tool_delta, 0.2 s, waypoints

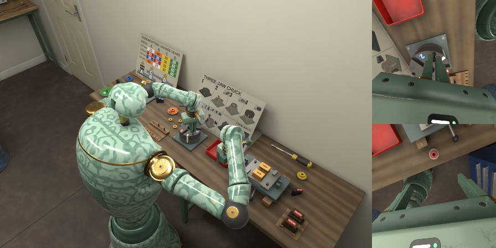R 149 999 722, 0 100 -1, 61 0 -80, 104. L 0 1083 1040, -1 100 1, -96 0 -28, 8. Base. Camera 1212, -2 71 71, 100 3 0

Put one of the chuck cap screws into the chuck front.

R500500500 L501500506500500500492 B500500500
